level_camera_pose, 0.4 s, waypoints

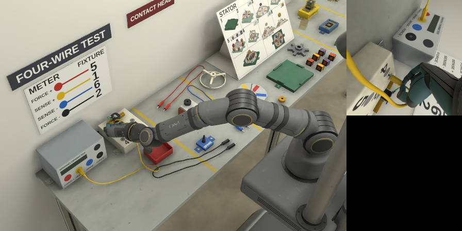R -217 1055 963, -22 41 88, -97 -2 -23, 0, tips 14 32 90, 16 45 92, 6 38 53. Base. Camera 1130, 0 72 69, 100 1 0
R446764491478541588403498477000t500500500i500500500m500500500 B500500500

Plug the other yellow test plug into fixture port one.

R447769490478542588403500476000t502512493i503486490
